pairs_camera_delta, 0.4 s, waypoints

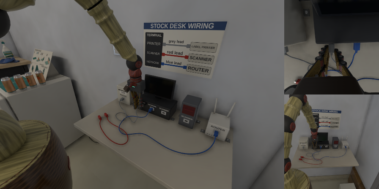R -24 70 787, 6 83 55, 84 26 -48, 17. Base. Camera 483, 1 -88 -47

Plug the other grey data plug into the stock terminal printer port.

position x=+7 y=-5 z=+7 rotation rx=+0.7 ry=+0.3 rz=-0.5 grip=-8 | base forward=+0 left=+0 turn_left=+0.0
